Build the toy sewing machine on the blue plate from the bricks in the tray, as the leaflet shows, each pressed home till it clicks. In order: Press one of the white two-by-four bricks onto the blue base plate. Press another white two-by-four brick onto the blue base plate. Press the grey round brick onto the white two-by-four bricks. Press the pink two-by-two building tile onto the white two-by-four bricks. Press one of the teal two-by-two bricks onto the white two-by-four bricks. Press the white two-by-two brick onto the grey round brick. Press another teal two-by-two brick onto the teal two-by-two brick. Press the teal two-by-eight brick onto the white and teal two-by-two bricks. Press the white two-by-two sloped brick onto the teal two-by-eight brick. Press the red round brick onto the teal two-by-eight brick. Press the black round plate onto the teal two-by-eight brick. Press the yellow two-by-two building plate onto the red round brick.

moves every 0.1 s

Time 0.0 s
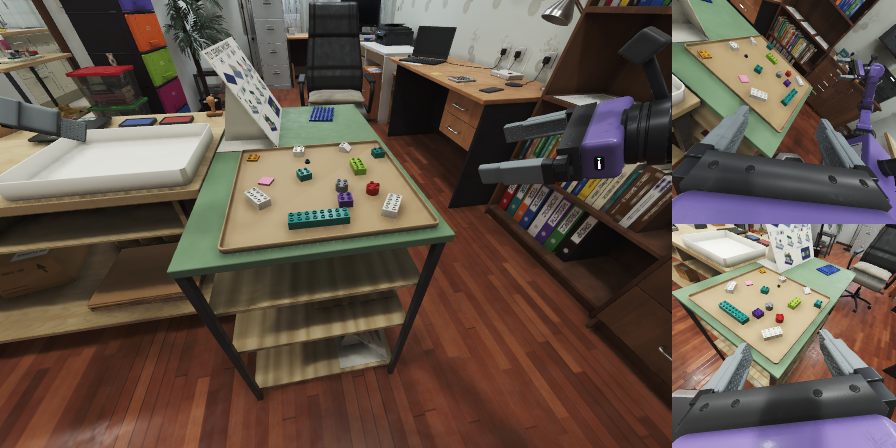C541 R561540340440546565560472575094e633563247 L410529336583542535552460425094e371555249 E500541

hold
R500499500 L500499500
R500497500e500497500 L500497500e500497500
R500493500e500493500 L500493500e500493500
R500488500e500488500 L500488500e500488500
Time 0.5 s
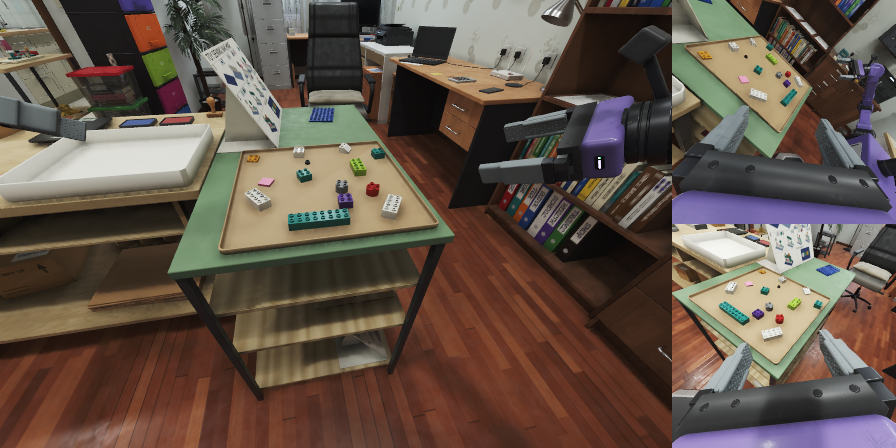C541 R561540340440546565560472575094e633563247 L410529336583542535552460425094e371556249 E500541

R500484500e500484500 L500484500e500484500
R500480500e500480500 L500480500e500480500
R500476500e500476500 L500476500e500476500
R500472500e500473500 L500472500e500473500
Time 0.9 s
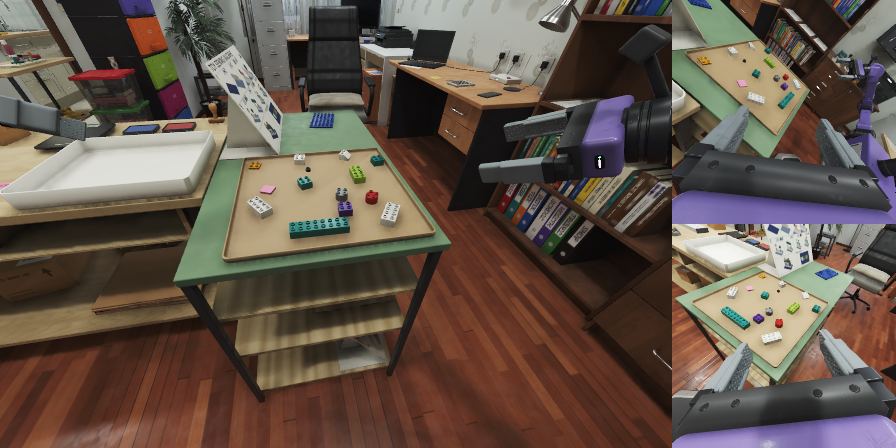C541 R561540340440546565560472575094e633564247 L410529336583542535552460425094e371556249 E500541

R500468499e500470501 L500468500e501470501
R500466499e499469501 L500466500e501468501
R500467500e499470501 L500467500e501469501
R500470500e500471501 L500470499e500471500
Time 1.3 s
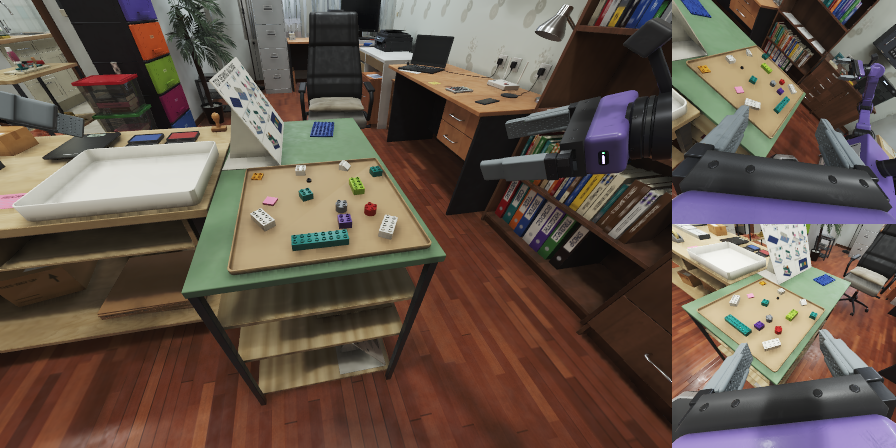C541 R561538340440546565560472575094e632563248 L410528336583542535552460425094e371555250 E500541

R500471500e500471500 L500471500e500471500
R500471500e500471500 L500471500e500471500
R500471500e500471500 L500471500e500471500
R500471500e500471500 L500471500e500471500
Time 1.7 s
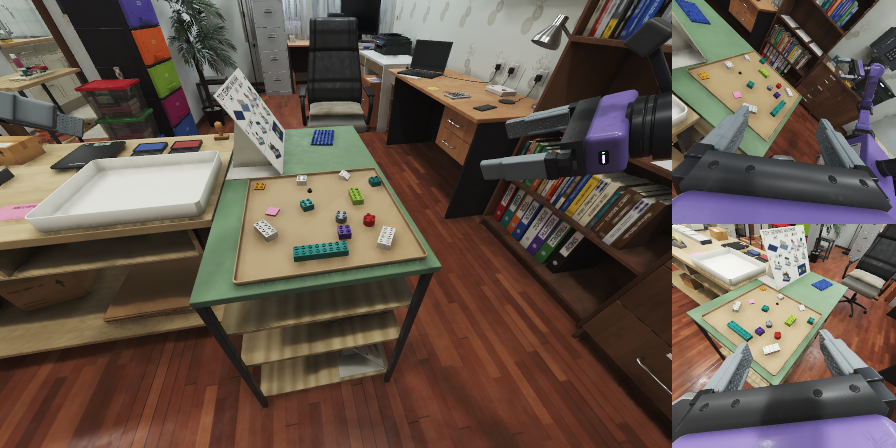C541 R561538340440546565560472575094e632563248 L410528336583542535552460425094e371555250 E500541

R500471500e500471500 L500471500e500471500
R500472500e500471500 L500472500e500472499
R500471500e500472500 L500471500e500472500
R500472500e500472500 L500472499e500472500
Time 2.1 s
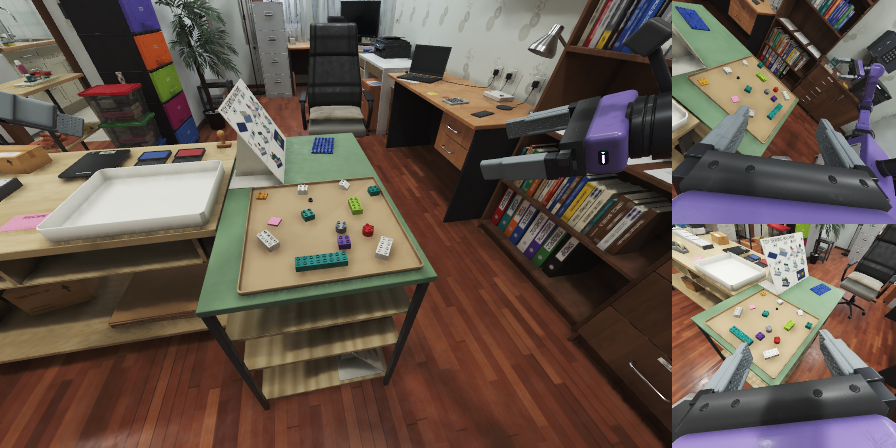C541 R561538340440546565560472575094e632563248 L410528336583542535552460425094e371555250 E500541

R500472500e500473500 L500472500e500472500
R500473500e500473499 L501473500e500473499
R500473500e500473500 L501473500e500473500
R500473500e500473500 L500473500e500474500
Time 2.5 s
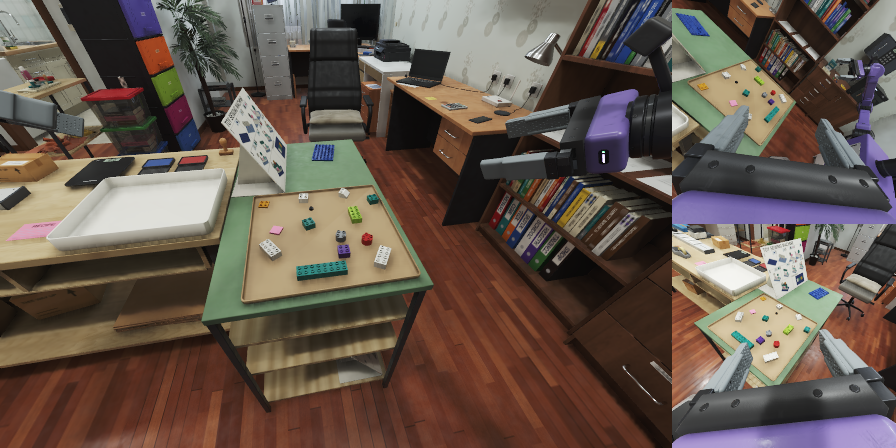C541 R561538340440546565560472575094e632563248 L410527336584542535552460425094e371555249 E500541

R500473500e500473500 L500473500e500473500
R500473500e500473500 L500473500e500473500
R500473500e500473500 L500473500e500473500
R500474500e500474500 L500473500e500473500
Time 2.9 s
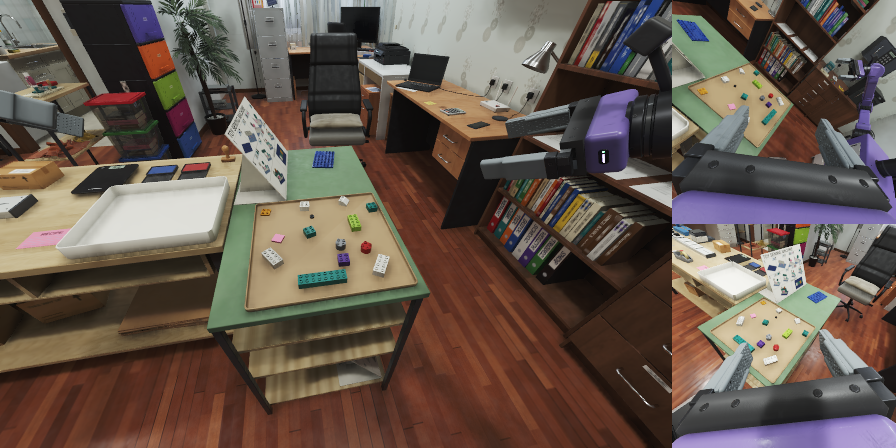C541 R561538340440546565560472575094e632563248 L410527336583542535552460425094e371555250 E500541

R500474500e500474500 L500473500e500474500
R500474500e500474499 L500474500e500474500
R500473500e500474500 L500474500e500474500
R500473499e500474500 L500474499e500474499
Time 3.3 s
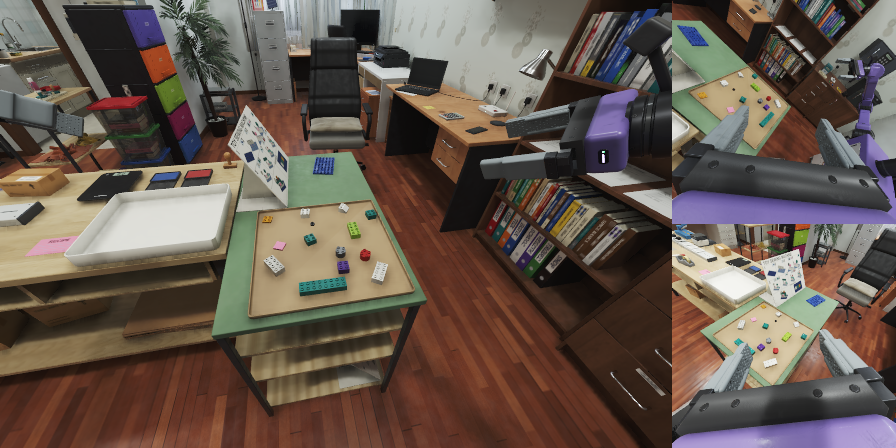C541 R561538340440546565560472575094e632563248 L410527336583542535552460425094e371555250 E500541

R500474499e500474500 L500474499e500474500
R500475500e500475500 L500475500e500475500
R500475500e500475500 L500475500e500475500
R500475500e500475500 L500475500e500475500
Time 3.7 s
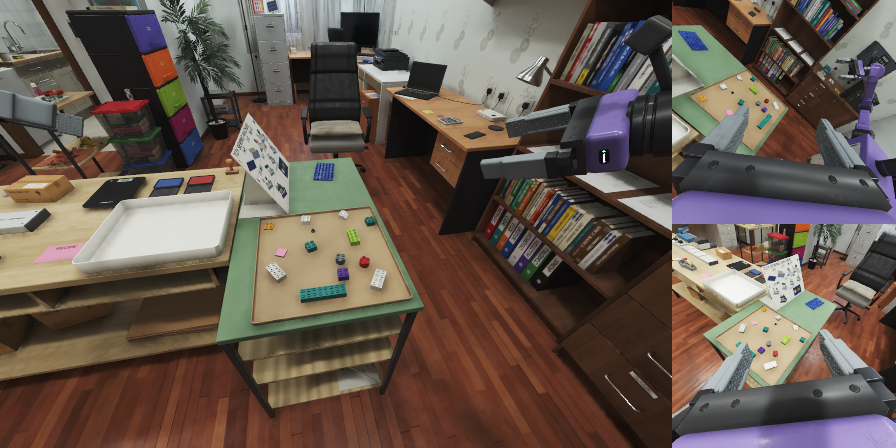C541 R561538340440546565560472575094e632563248 L410527336583542535552460425094e371555250 E500541

R500475500e500475500 L500474500e500475500
R500475500e500475499 L500475500e499475500
R501473500e500473499 L500474500e499474500
R501472500e500472499 L500473500e500472499
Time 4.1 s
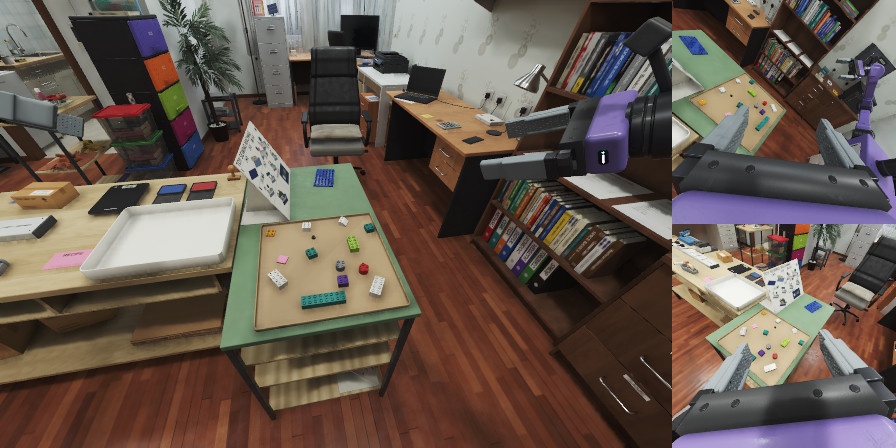C541 R561539340440546565560472575094e632563248 L410528336583542535552460425094e371555250 E500541

R500473500e500473500 L500473500e500473500
R500473500e500473500 L500472500e500473500
R500473500e500473500 L500472500e500473500
R500473500e500473500 L500473500e500473500
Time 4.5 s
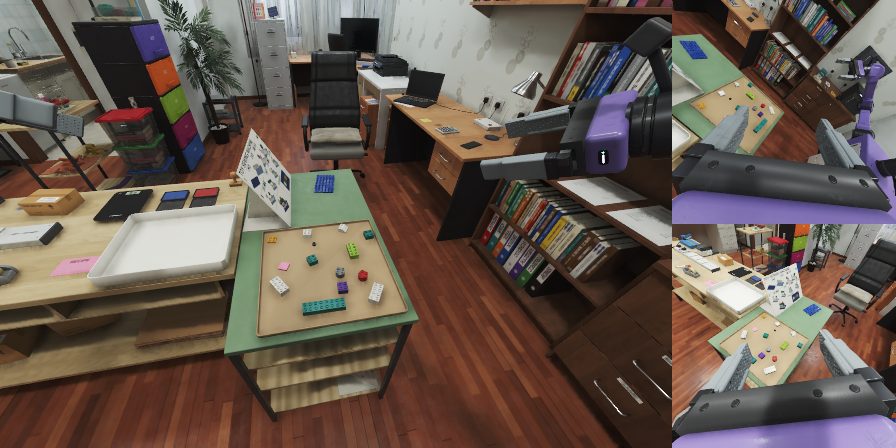C541 R561539340440546565560472575094e632563248 L410528336583542535552460425094e371555250 E500541

R500474500e500474500 L500474499e500474499
R500474499e500475500 L500475499e500475499
R500476499e500476499 L500477500e499476499
R500479500e501477498 L500479500e498478499
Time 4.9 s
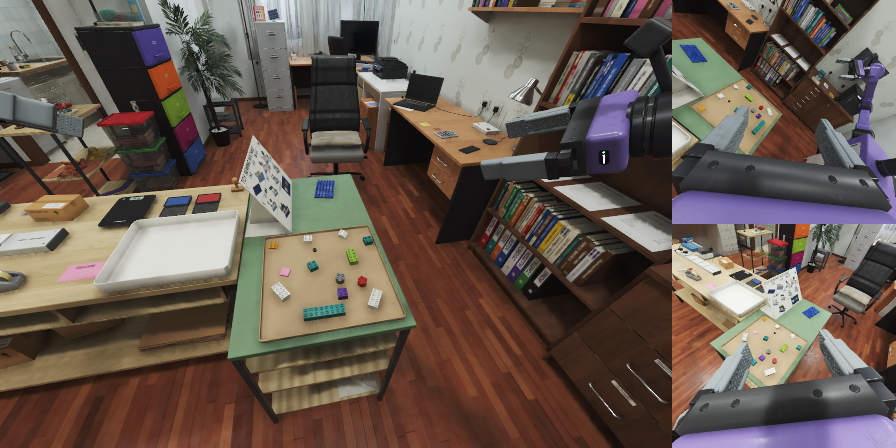C541 R561539340440546565560472575094e632563248 L410528336583542535552460425094e371555249 E500541

R500484500e501480498 L500483500e498482499
R500489500e501486498 L500488500e499487499
R500493500 L500493500
hold
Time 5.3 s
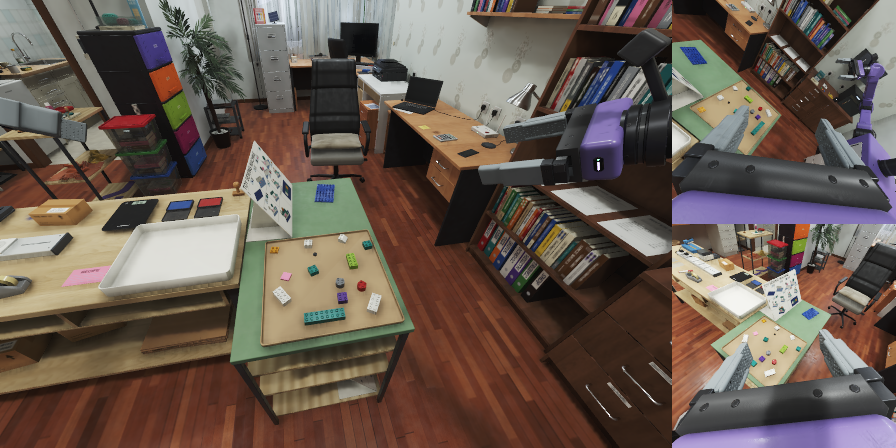C541 R561540340440546565560472575094e633563247 L410529336583542535552460425094e371556249 E500541

hold
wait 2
R501500500
R501505502
R503515506500499501500
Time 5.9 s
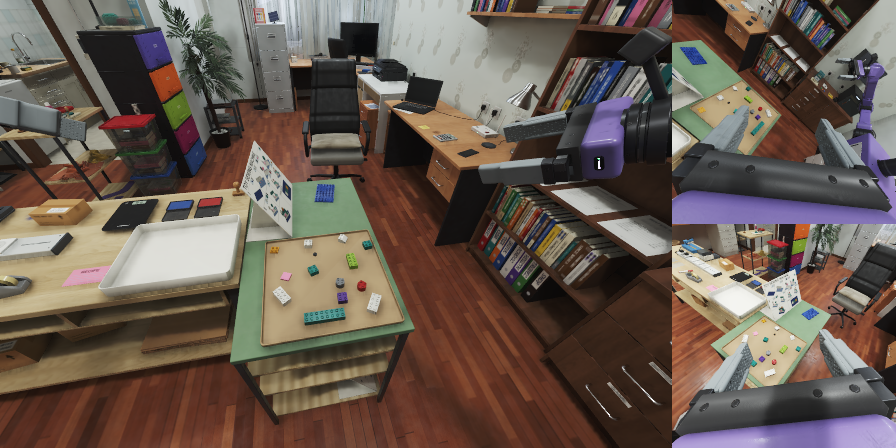C541 R562540340440546565560472575094e633563247 L410529336583542535552460425094e371555249 E500541

R505527510
R508540514500498502500
R511554517500498503500
R513567517500498504500
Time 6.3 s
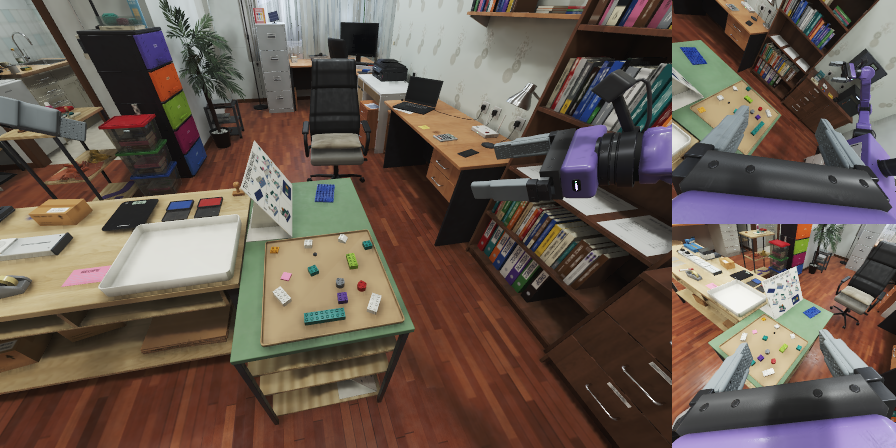C541 R564552344438545564559473576094e634567245 L410529336583542535552460425094e371555249 E500541

R514579515500500506500
R515589511500501508500
R517597506500504510500e502528471 Le500499500
R520602500500508512500e500530468
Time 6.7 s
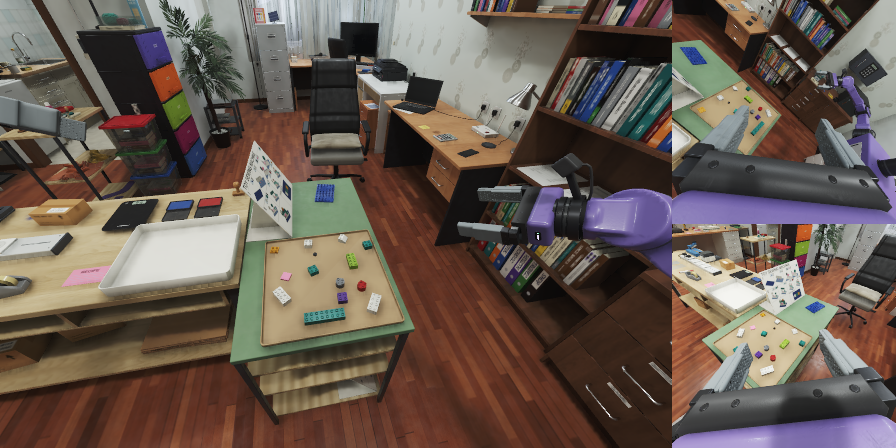C541 R568579349435540564561478576094e635574237 L410529336583542535552460425094e371555249 E500541

R523603494500513514500e498533465
R525604489500518514500e495535464
R527603482500522513500e492536460
R527602475499526511500e488538459
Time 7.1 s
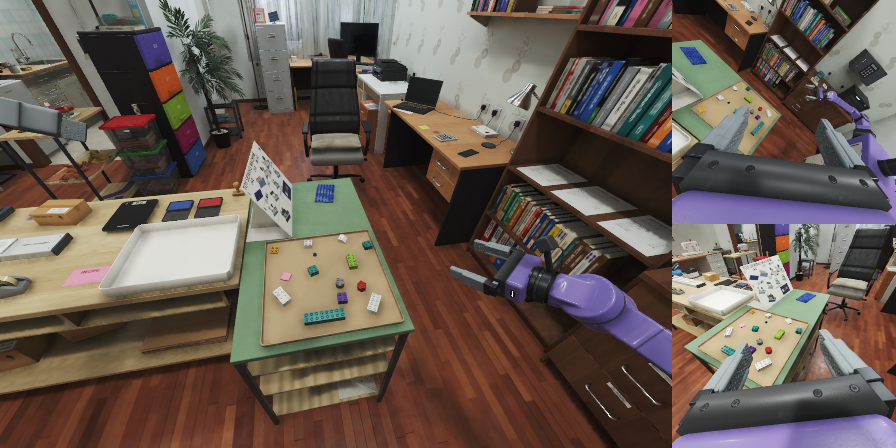C541 R576612346441530575576488564094e634585226 L410529336583542535552460425094e371555249 E500541

R524599468498529509500
R518597461496530506500e481537459
R508593454493530504500e478534462
R498589448490528502500e476531465
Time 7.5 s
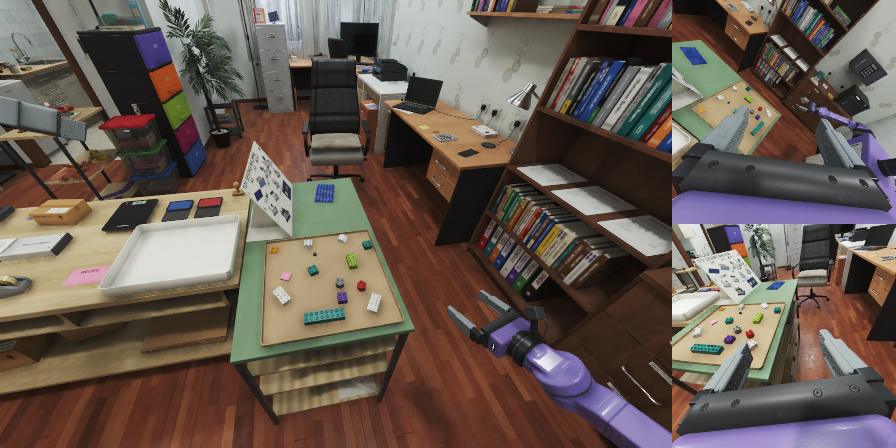C541 R583643336466528590593497537094e628598212 L410529336583542535552460425094e371555249 E500541

R488583445487525500500e475529468
R480574443485522499500e474527472
R474563445484518499500e475524476
R470553448484514499500e477520480
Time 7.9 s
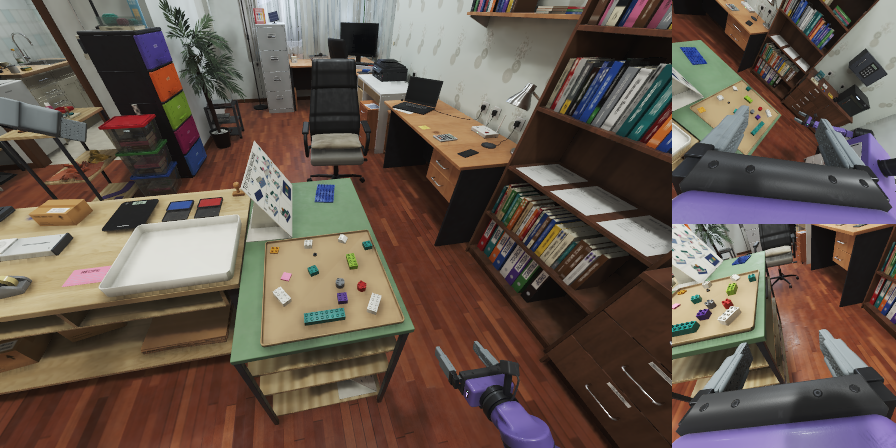C541 R578668318490541590599500511094e619608202 L410529336583542535552460425094e371555249 E500541

R470542454485511499500
R472532461487508499500
R476523470490505499500
R483515479493503500500
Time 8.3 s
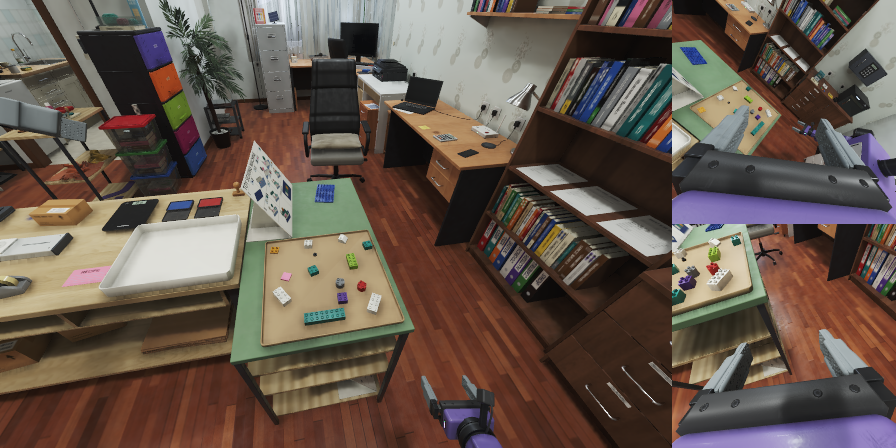C541 R569680304500554584600500500094e613613197 L410529336583542535552460425094e371555249 E500541

R490508488
hold
R499501499499500500500
hold
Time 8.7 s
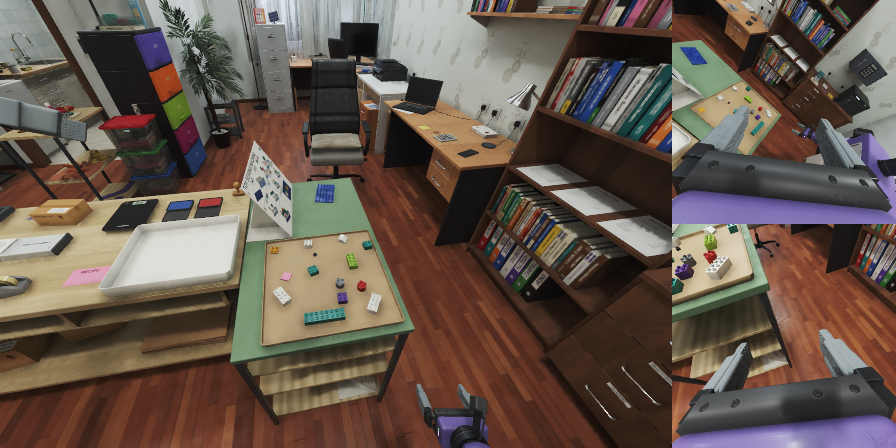C541 R566682301501557582600500499094e612614196 L410529336583542535552460425094e371555249 E500541

R500500500
hold
B500500499
R500500500 B500500494
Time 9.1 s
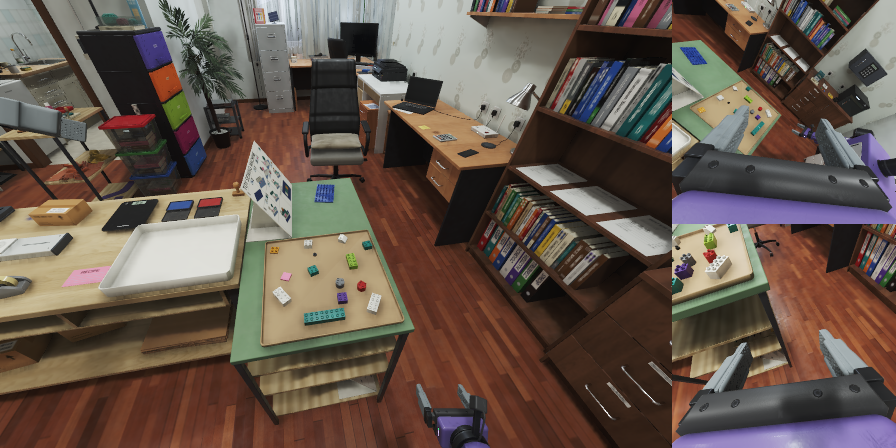C541 R566682301501557582600500499094e612614197 L410529336583542535552460425094e371555249 E500541

B500500486
B500500477
L502500501 B500500469
R501500500 B500500460
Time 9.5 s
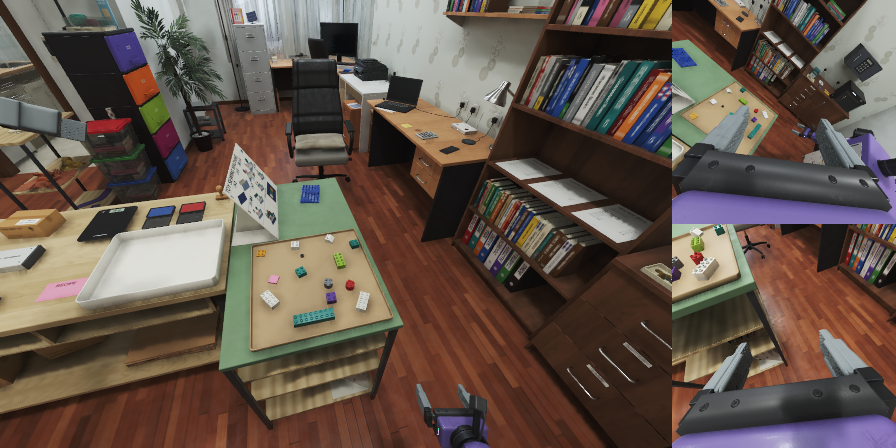C541 R566682301501557582600500499094e612614198 L410529336584542535552460425094e371555247 E500541

B500500452
B500500446
L501500501 B500500440
R501500499 B500500434
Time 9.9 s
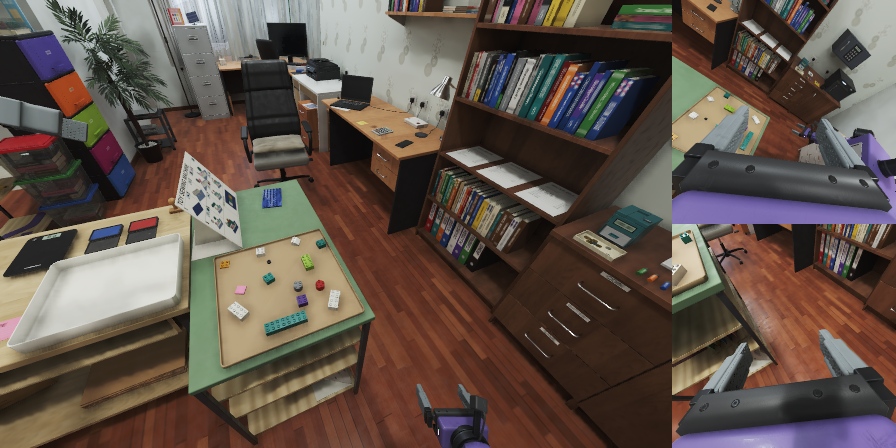C541 R566682301501557582600500499094e613614199 L411529336584542535552460425094e370555246 E500541

B500500429
B500500425
L501499500 B500500421
B500500419
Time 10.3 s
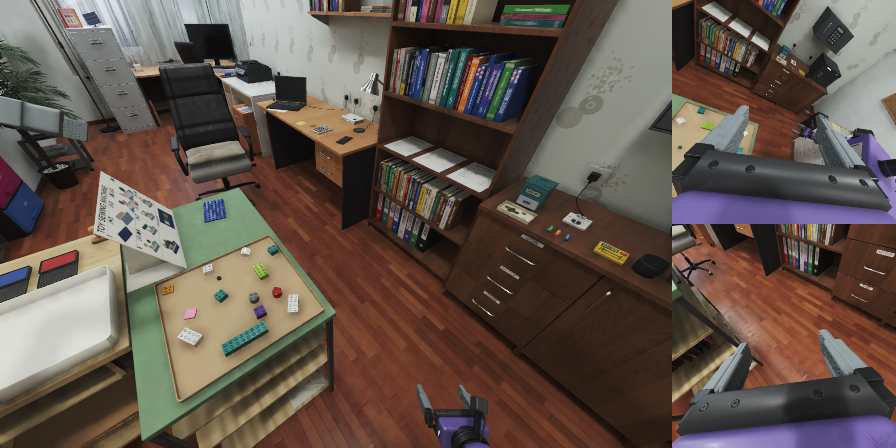C541 R567682301501557582600500499094e613613200 L411529337584542535552460425094e370555245 E500541

B500500417
L501500500 B500500417
B500500417
B500500419
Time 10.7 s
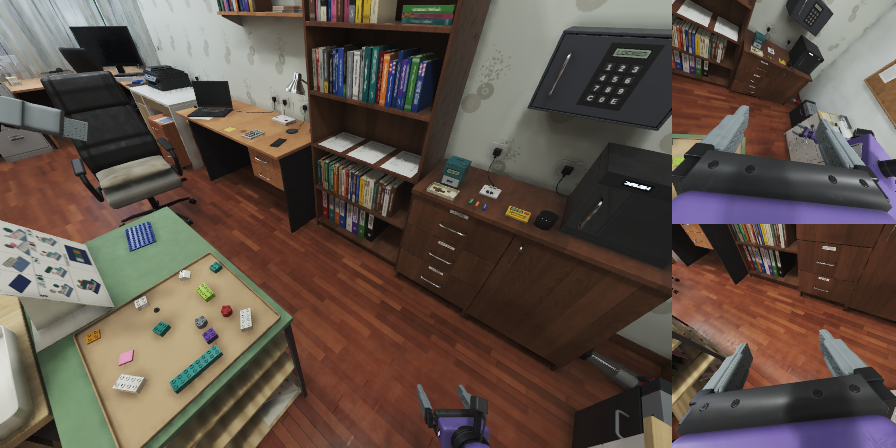C541 R567682301501557582600500499094e613613200 L411529337584542535552460425094e370555245 E500541

B500500421
B500500425
B500500429
R500500500 B500500434
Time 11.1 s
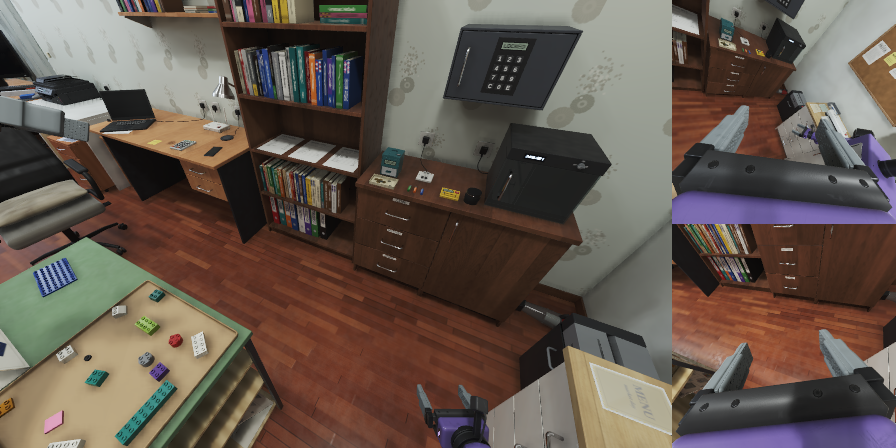C541 R567682301501557582600500499094e613613199 L411529337584542535552460425094e370555246 E500541

B500500439
L499500499 B500500446
B500500453
B500500461
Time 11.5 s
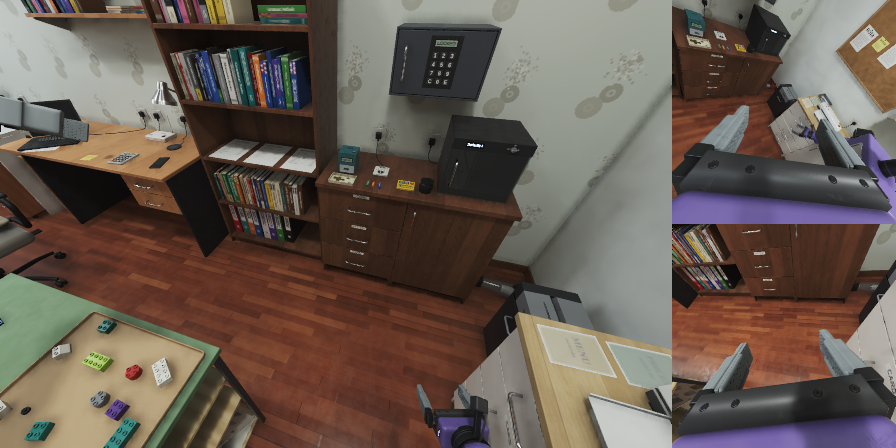C541 R566682301501557582600500499094e612613198 L411530337583542535552460425094e370555247 E500541

R499500500 L499499499 B500500469
B500500477
L499499499 B500500485
R499500501 L499500499
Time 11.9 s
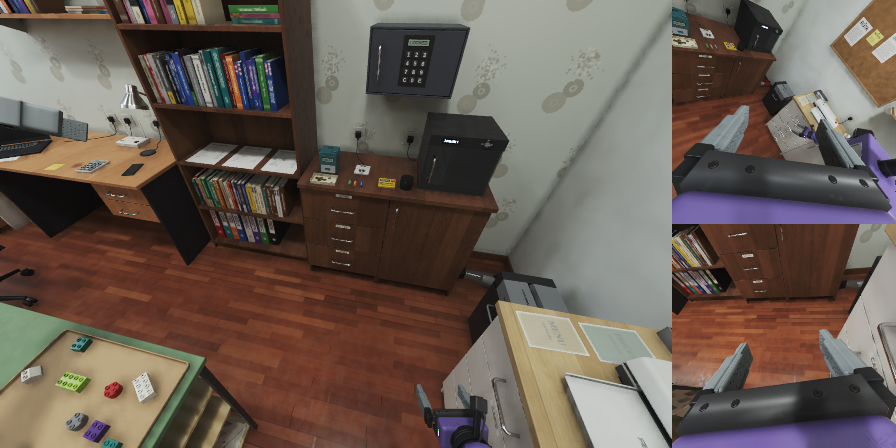C541 R566682301501557582600500499094e612614197 L411529336583542535552460425094e371555249 E500541

hold
hold
hold
hold
hold
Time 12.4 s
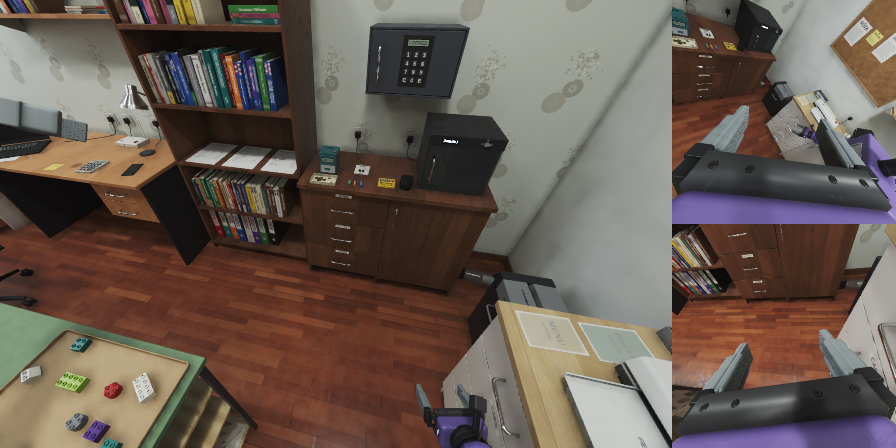C541 R566682302501557582600500499094e612614197 L410529336583542535552460425094e371555249 E500541

B502500500
B509500500
B519500500
B529500500
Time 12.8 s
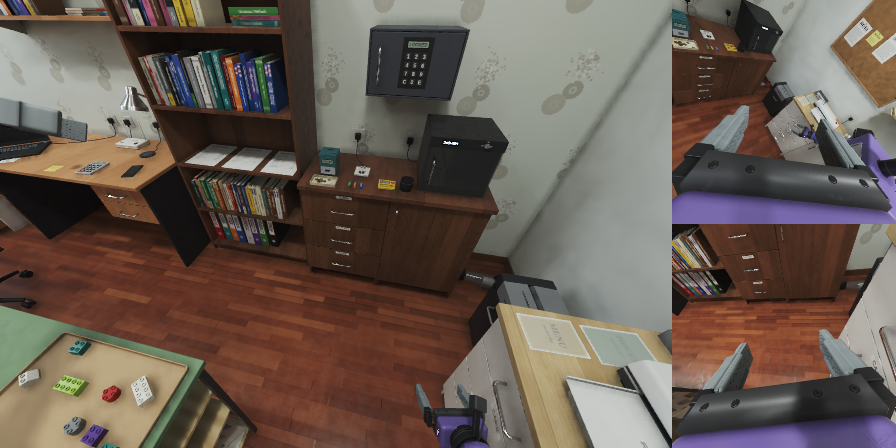C541 R566682302501557582600500499094e612614198 L410529336583542536552460424094e371555251 E500541

B538500500
B546500500
B553500500
B559500501
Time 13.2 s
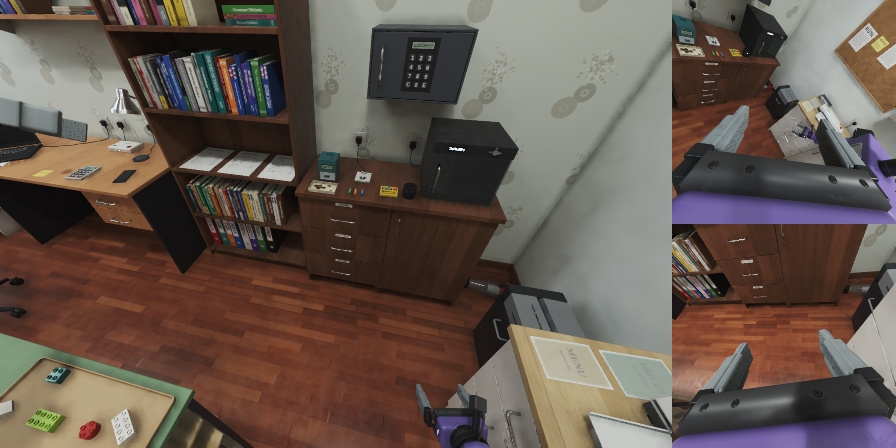C541 R566682302501557582600500499094e612614197 L410529336583542536552460425094e371555249 E500541

B563500501
B566500501
B569500500
B569500500
